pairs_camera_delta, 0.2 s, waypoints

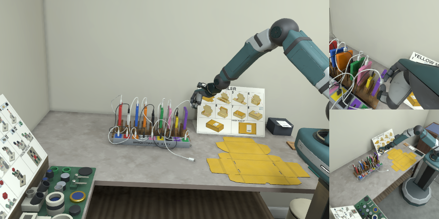R 139 -12 1429, -47 83 31, -14 -42 90, 3, tips 16 33 107, 18 57 109, 7 45 63. Base. Camera 707, 10 -93 -37

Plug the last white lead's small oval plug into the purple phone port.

position x=+1 y=+4 z=+34 rotation rx=-0.3 ry=+2.5 rz=+3.2 grip=-3 thumb thumb_x=+2 thumb_y=+10 thumb_z=-5 index index_x=+3 index_y=-12 index_z=-8 middle middle_x=+0 middle_y=-1 middle_z=+1 | base forward=+0 left=+0 turn_left=+0.0
